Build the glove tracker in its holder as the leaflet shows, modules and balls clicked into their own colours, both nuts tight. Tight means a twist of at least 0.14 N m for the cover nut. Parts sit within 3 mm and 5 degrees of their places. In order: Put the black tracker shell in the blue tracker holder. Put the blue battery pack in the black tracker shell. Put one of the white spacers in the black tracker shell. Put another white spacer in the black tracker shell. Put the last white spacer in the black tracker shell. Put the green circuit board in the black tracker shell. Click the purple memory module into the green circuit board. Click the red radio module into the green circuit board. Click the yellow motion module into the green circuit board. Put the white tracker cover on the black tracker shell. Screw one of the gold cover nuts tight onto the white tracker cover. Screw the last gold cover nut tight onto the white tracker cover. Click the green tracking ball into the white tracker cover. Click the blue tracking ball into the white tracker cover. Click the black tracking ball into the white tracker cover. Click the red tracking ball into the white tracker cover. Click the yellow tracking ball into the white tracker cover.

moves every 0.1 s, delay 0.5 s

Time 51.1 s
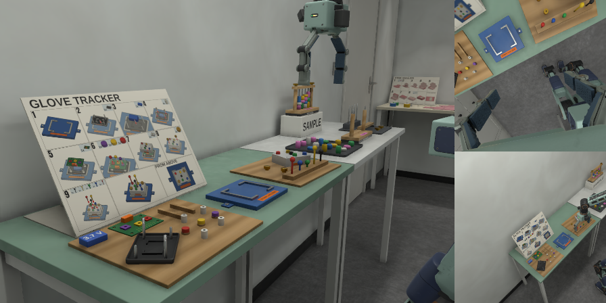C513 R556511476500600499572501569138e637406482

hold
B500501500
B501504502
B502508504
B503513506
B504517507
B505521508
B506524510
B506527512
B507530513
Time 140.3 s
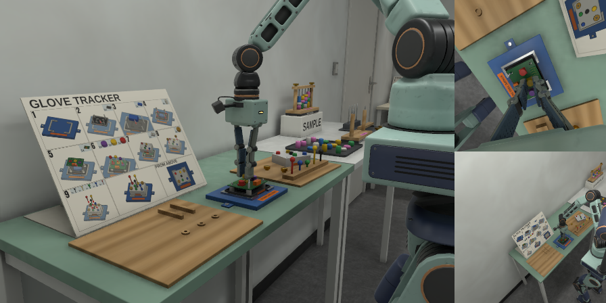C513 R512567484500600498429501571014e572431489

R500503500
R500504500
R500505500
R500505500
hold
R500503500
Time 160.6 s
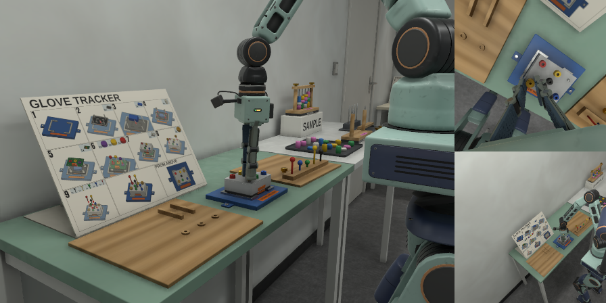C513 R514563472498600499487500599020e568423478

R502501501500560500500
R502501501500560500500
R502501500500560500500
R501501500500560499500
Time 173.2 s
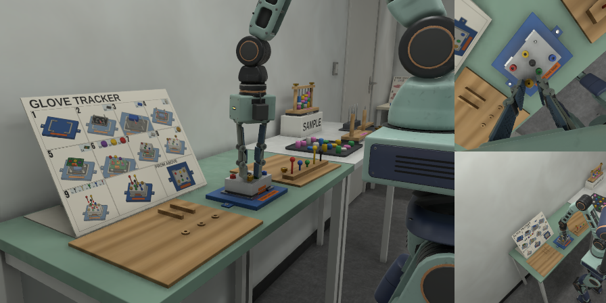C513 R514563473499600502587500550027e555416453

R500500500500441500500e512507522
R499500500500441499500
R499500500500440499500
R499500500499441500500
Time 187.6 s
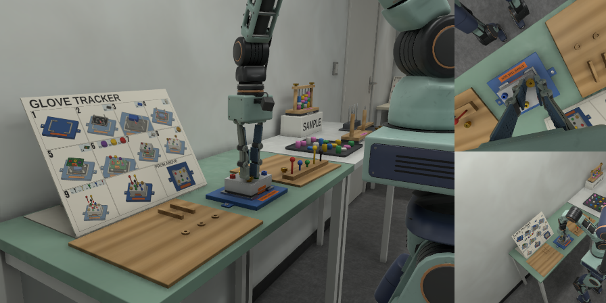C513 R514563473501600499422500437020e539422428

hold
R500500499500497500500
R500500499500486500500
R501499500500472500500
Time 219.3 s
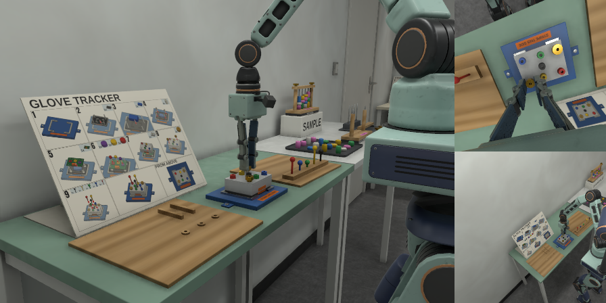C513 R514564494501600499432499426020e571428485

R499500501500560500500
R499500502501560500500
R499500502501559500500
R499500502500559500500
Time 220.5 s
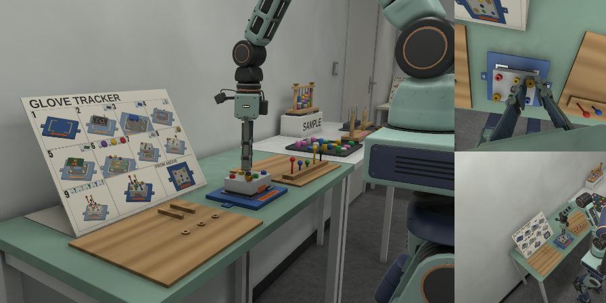C513 R513564495499600499527501596020e555421465

R502501500500558499500
R502501500500559499500
R502501499500559499500
R502501499500558499500
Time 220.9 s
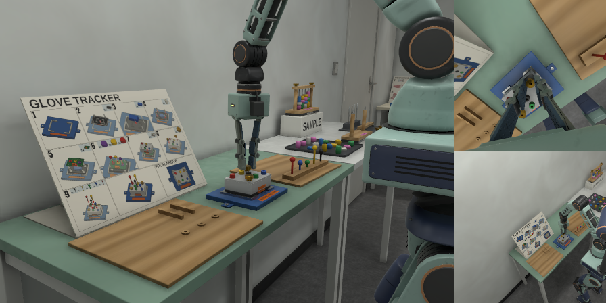C513 R514564496499600500592501538020e549422457

R502501499500559499500
R502501499499559498500
R501501499499560498500e481512481
R500502499500559499500
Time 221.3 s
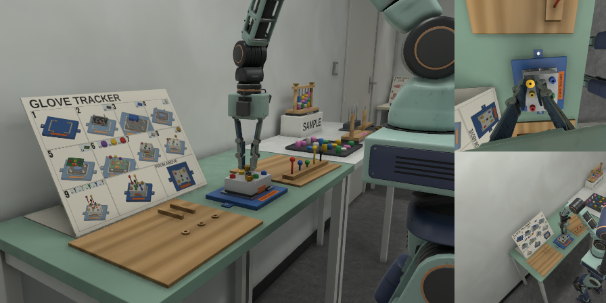C513 R514564496500600500588500452020e543423451

R500502498500559499500
R500502499499557499500
R499502499499549499500
R499501499500538499500
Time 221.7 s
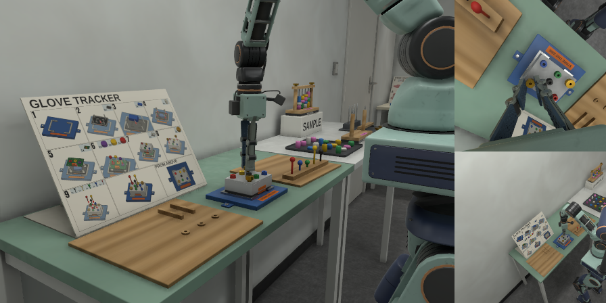C513 R514564495500600499518499402020e537426444

R499501499500522499500
hold
hold
hold
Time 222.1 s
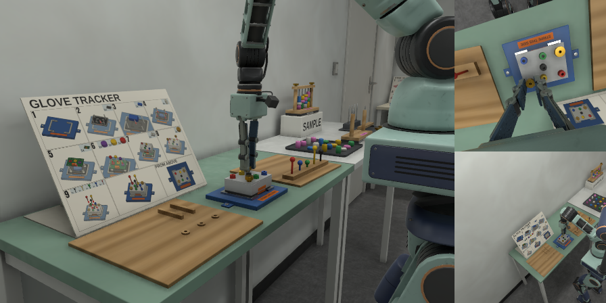C513 R514564495500600499437499422020e530431436

R500501500500500500515
R500501500500500500507
hold
hold
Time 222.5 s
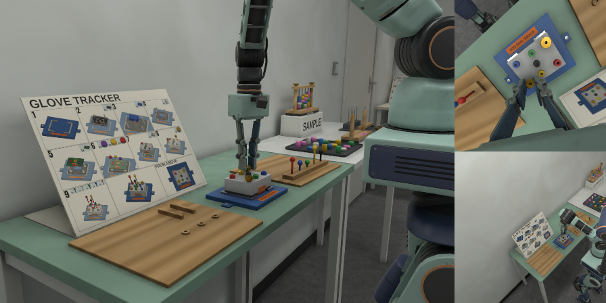C513 R514564495500600499418499442020e528433433

R500501499500492500500
R500500499500477500500
R501500500500462500500
R502500500500450500500
R501499501500443501500
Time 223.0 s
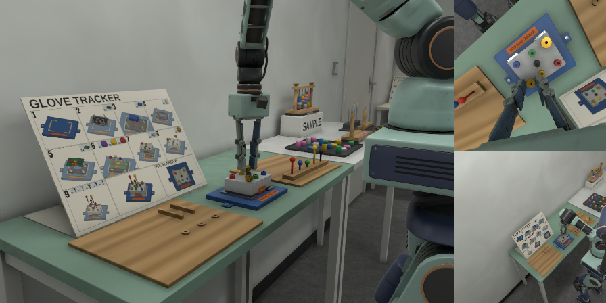C513 R514564495500600499418499443026e528433433

R501499501500441501500
R501500501501440500500
R500500501501440501500
R500500501500441501500
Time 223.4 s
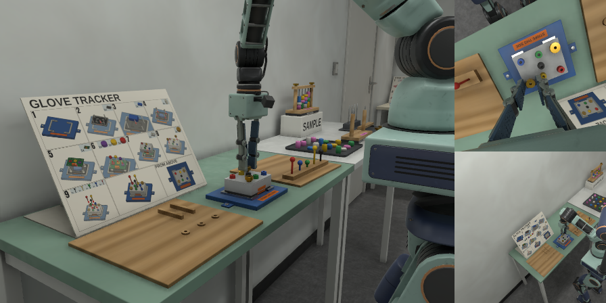C513 R514564495500600499440499420027e530431436

R500499502500441500500
R499499501500440500500
R499500501500442501500
R499500501500441501500
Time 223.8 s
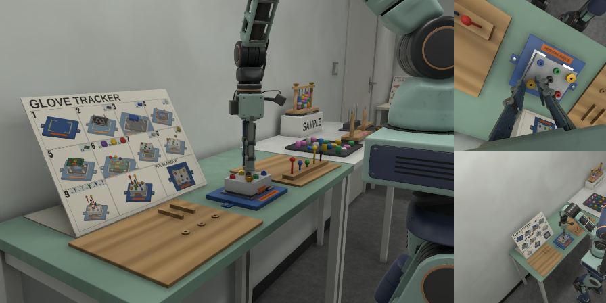C513 R515564495501600500524500403027e536426443

R499500501500440500500
R499500500500441500500
R499500500500441500500
R499499500500441501500
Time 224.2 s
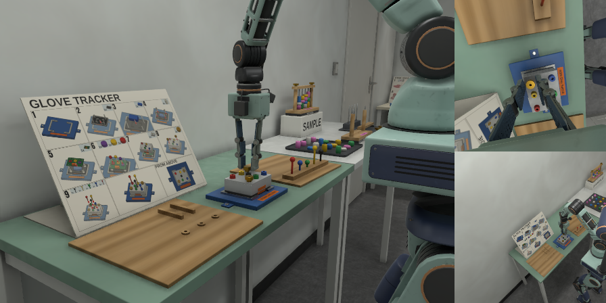C513 R514564496501600501590500457027e542423450

R499499500500441501500
R499500500500441500500
R499500499500440500500
R499500499500441500500
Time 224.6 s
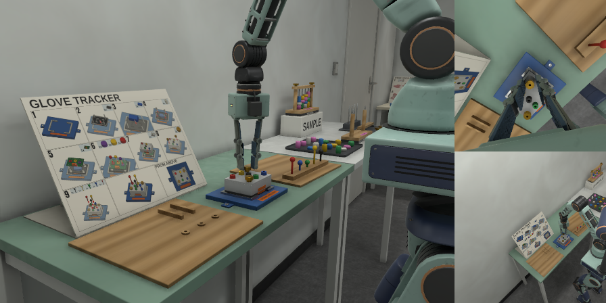C513 R514564496500600501590500544027e548422457

R500500499500441500500
R500500499500441500500
R500500499500441500500
R501500499500442500500
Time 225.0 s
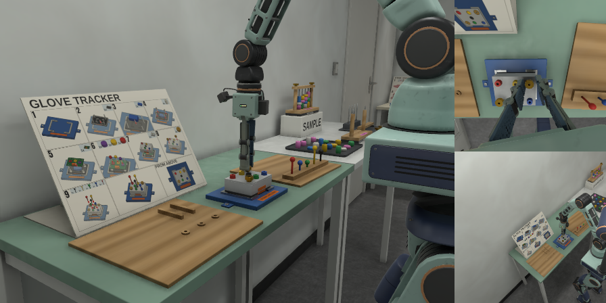C513 R513563496499600501522500598027e554421463

R501500499500441500500
R501500499500441500500
R501500499500440500500
R501501499499441500500
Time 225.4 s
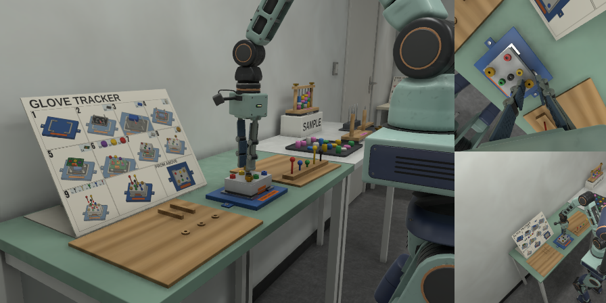C513 R513563495499600500437500578027e560422470

R501500500499442500500
R502501500500447500500
R501502500500455500500
R500502500500470500489
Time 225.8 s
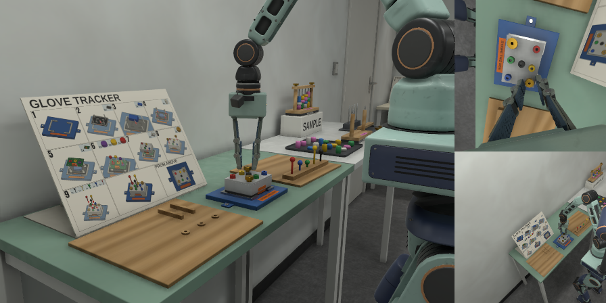C513 R513563494500600499400500501027e565424477

R500501501500487500500
hold
hold
hold
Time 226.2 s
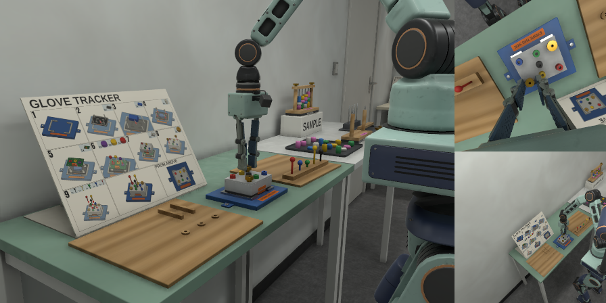C513 R514563494500600499435499424027e571427484

R500500499500500500494
hold
hold
R500500499500515500500
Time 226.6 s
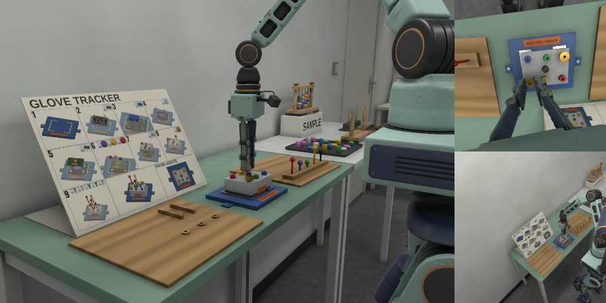C513 R514564494501600499458500409020e573429487

R500500499500532500500
R499500499500545500500e487492486
R499500500500554500500
R499500500500559500500
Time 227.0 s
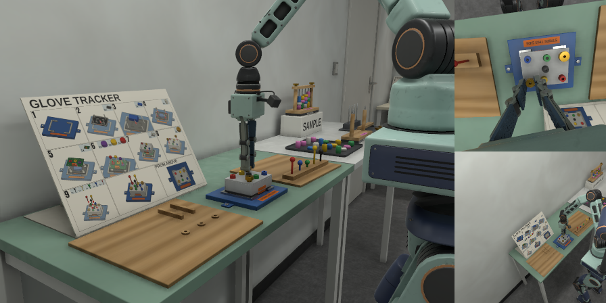C513 R514564494500600499458500409020e573429486

R498500500500560500500
R498500501500560500500
R498500501500559500500
R498500501500559500500
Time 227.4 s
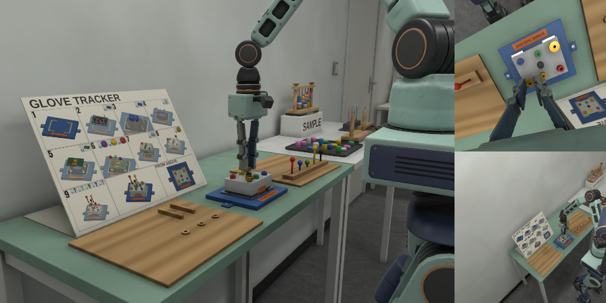C513 R514564494500600499425499434020e570427483

R499500501501558500500
R499500502501558499500
R499500502500559500500
R499500502500560500500
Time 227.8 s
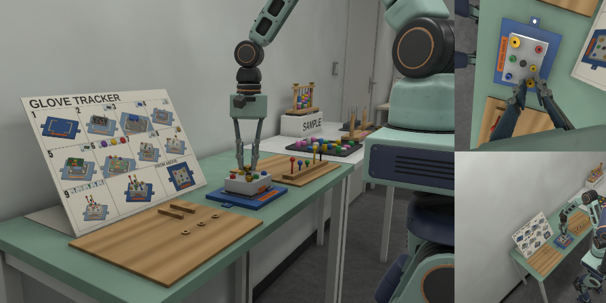C513 R514564494499600498402499518020e564424476

R500500502500560500500
R500500503500559500500
R501500503500559500500
R501500502500559499500
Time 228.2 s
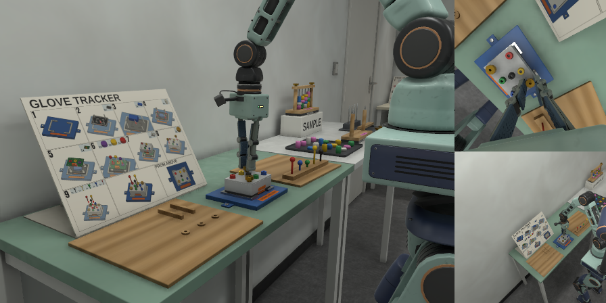C513 R513564495499600499451500587020e558422469

R501501501500560499500
R502501501501559499500
R502501501501560499500
R502501501500560499500e483505481
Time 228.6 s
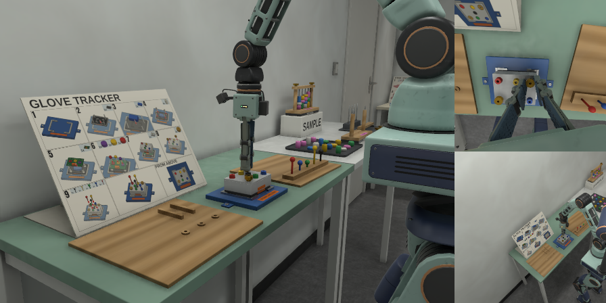C513 R513564495498600500538501592020e553421463

R502501500500559499500
R502501500500560499500
R502501499500560499500
R502501499500559499500
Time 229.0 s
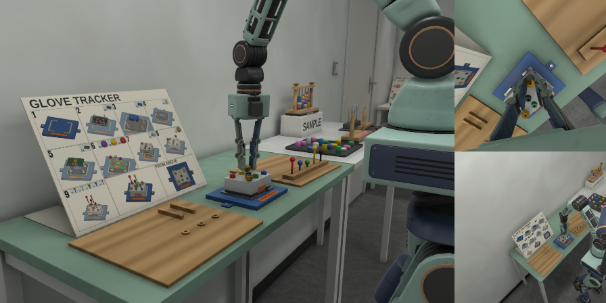C513 R514564495499600501596501529020e547422456

R502501499500559498500
R502501499499559498500
R501501499499560499500
R500501499500560499500
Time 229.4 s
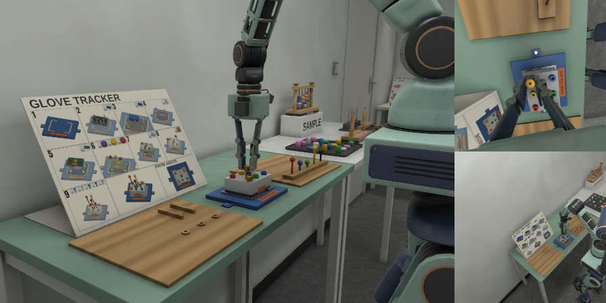C513 R514564495500600500582500443020e541424448

R500501499500558499500
R500501499499549499500
R500501499499538499500
R499501499500521499500
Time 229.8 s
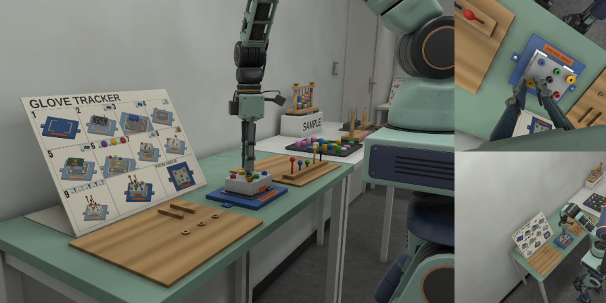C513 R514564495500600500507500400020e535427441

hold
hold
R500501500500500500500
R500501500500500500515
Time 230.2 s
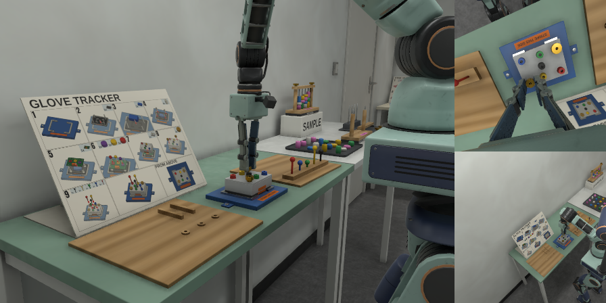C513 R514564495500600499431499428020e529432435

R500501500500500500507
hold
hold
R500501500500497500500
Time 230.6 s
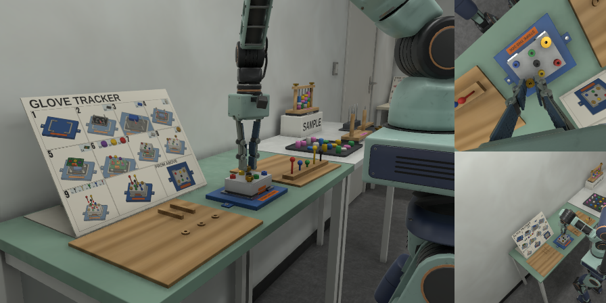C513 R514564495500600499418499442020e528433433

R500500500500485500500
R500500499500471500500
R501500499500458500500
R501500500500448500500
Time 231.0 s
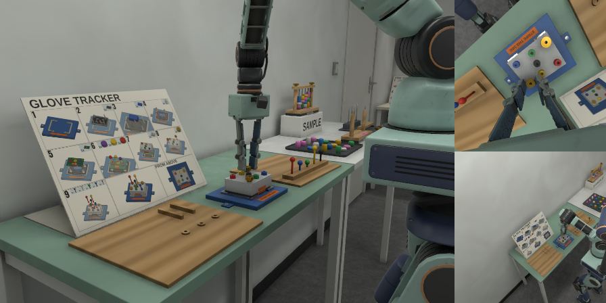C513 R514564495500600499418499443027e528433433

R501500501501445501500
R501500501500444501500
R501500500500444501500
R499499502500443501500
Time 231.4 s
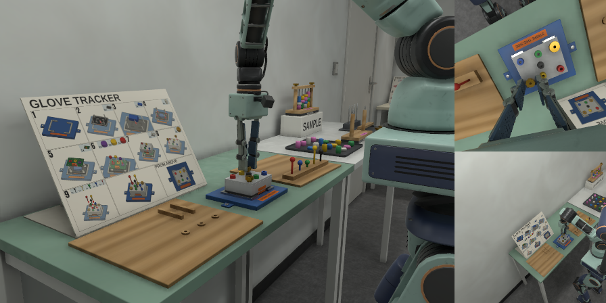C513 R514564495500600499439499421027e529432435

R500499502500444500500
R500499501500444500500
R499500501500444501500
R499500501500445501500
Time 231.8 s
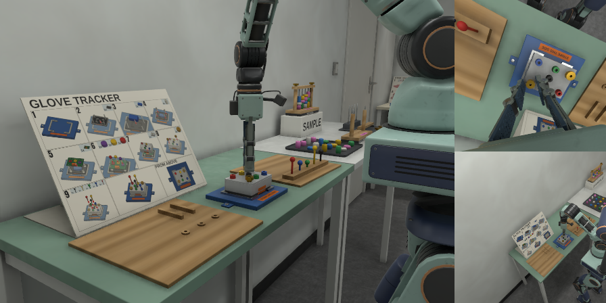C513 R515564495501600500516499401027e535427441

R500500501500445501500
R499499501500444501500
R499499501500444500500
R499500500500444500500
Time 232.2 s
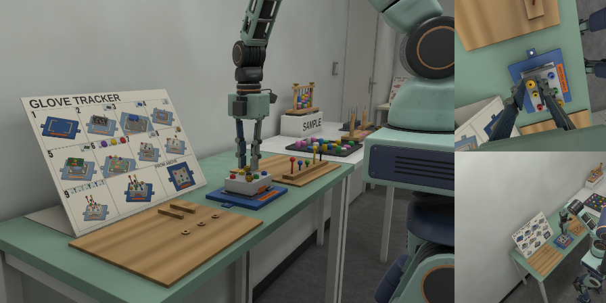C513 R514564495501600500585499448027e541424448

R499500499500443501500
R499500500500444501500
R499500500500444500500
R499500499500444500500
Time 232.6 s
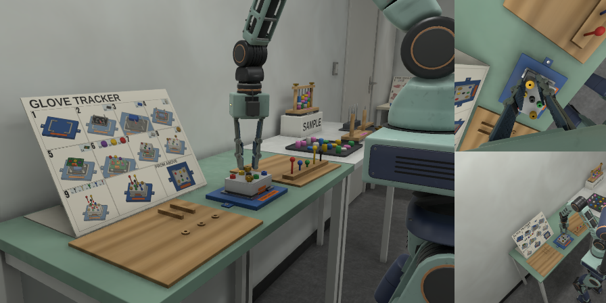C513 R514564496500600501596500528027e547422455

R499500499500444500500
R500500499500445500500
R500500499500445500500
R500500499500445500500
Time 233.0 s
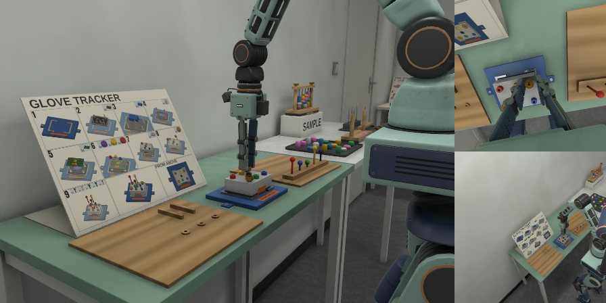C513 R513564496499600501542500591027e552421461

R500500499500445500500
R500500499500445500500
R501500499500444500500
R501500499499445500500
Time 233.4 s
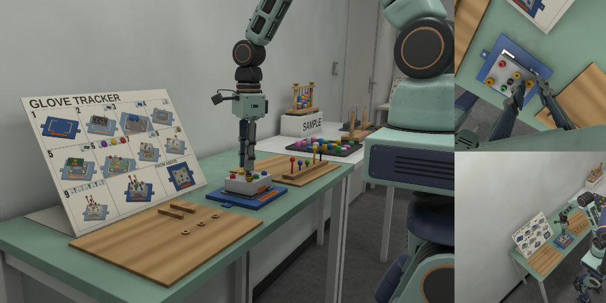C513 R513564495499600500460500592027e557422467

R501501500499453500500
R501501500500465500500e506503508
R500501499500480500500
R500501500500493500488
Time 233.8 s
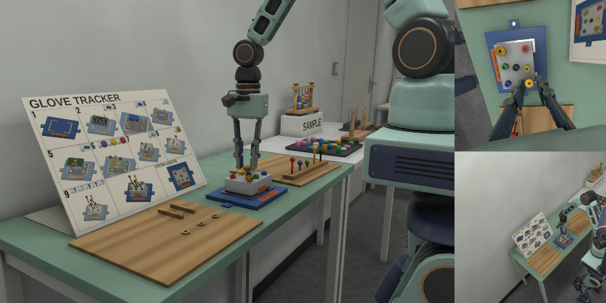C513 R513563495499600499405500532027e562423474

hold
R500500500
hold
hold
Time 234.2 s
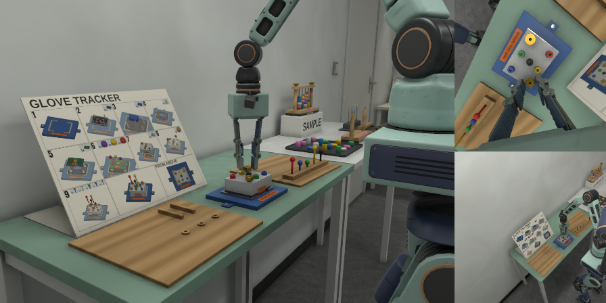C513 R514564494500600499405500469027e567425479

R500500500500500501494
hold
hold
R499500500500515500500
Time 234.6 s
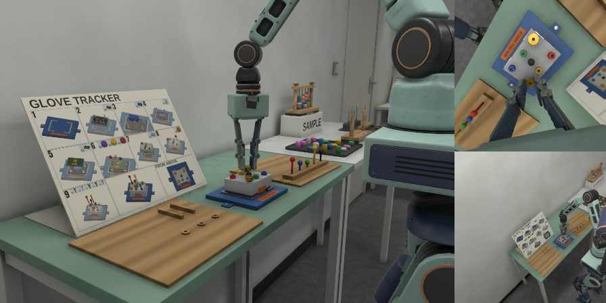C513 R514564494500600499406500467020e567425480

R499500500500532500500
R499500500500546500500
R499500500500554500500
R498500501500558500500
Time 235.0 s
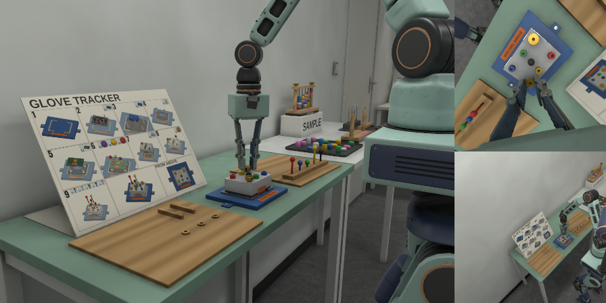C513 R514564494500600499406499467020e567425480

R498500501500559500500
R499500501500559500500
R499500502500559500500
R499500502500559500500
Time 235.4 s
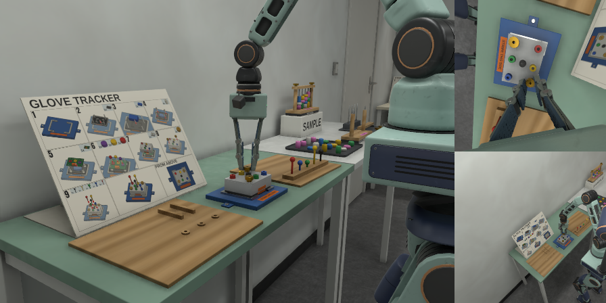C513 R514564494499600499402499519020e564424476

R500500502501559500500
R500500503501559500500
R500500503500560499500
R501500503500559499500
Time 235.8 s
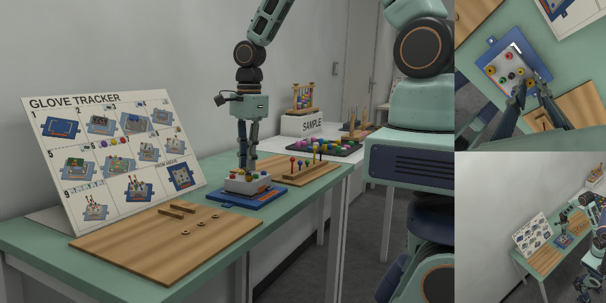C513 R513564495499600499453500588020e559422470

R501500502500559500500
R502500502501559500500e484502481
R502501501500560499500
R502501501500560499500
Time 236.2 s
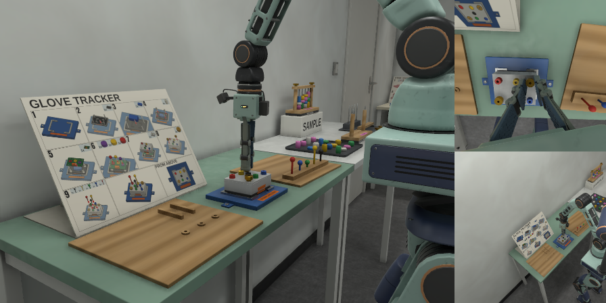C513 R514564495498600500539500592020e554421463

R502501501500559499500
R502501501500559498500
R502501500500560498500
R503501499500559498500
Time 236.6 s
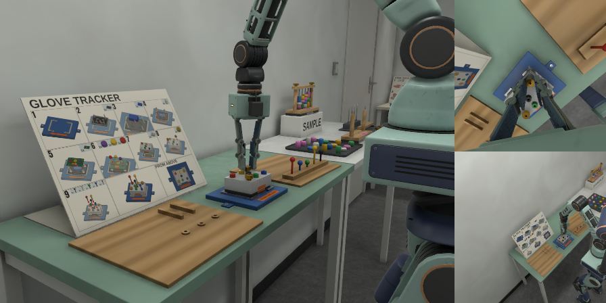C513 R514564495499600500596501527020e548422456

R503501499500560499500
R502501500500559499500
R501501499500559498500
R501501499500559498500
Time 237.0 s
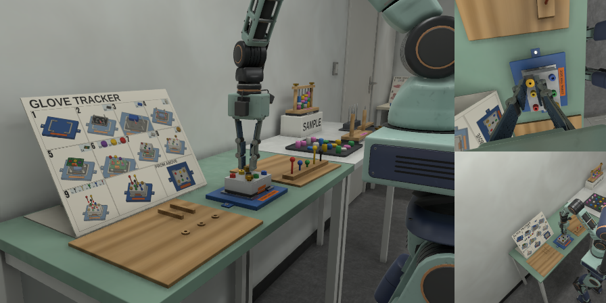C513 R514564495500600500582500442020e541424449

R500501499499559499500
R500501499499550499500
R500501499500540499500
R500501500500528499504
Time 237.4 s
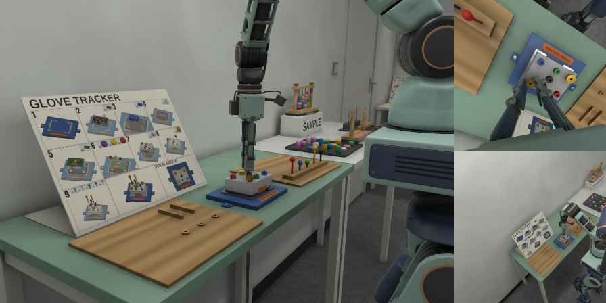C513 R514564495500600499506499400020e535427442

R500501500500517500500
R499501500500508500500
hold
R500501500500500500504
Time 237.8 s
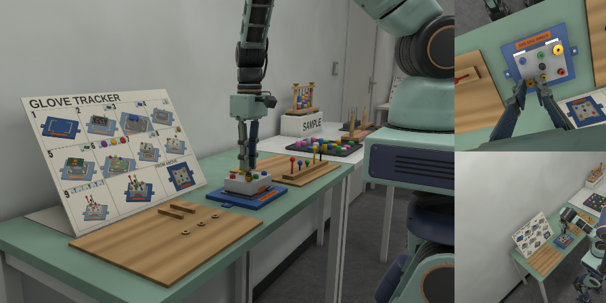C513 R514564495500600499433499425020e529431436

R500501500500500500500
hold
hold
hold
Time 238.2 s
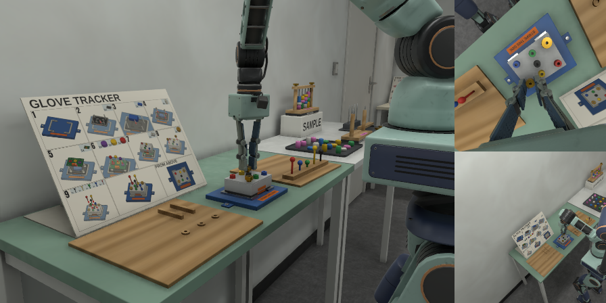C513 R514564495500600499418499442020e527433433

R500500500500500500514
R500499500500498500508
R500499500500488500500
R499500500500475500500
R500501500500463501500e507494508
R500500500500456501500
R500500500500451501500
R500500500500451501500
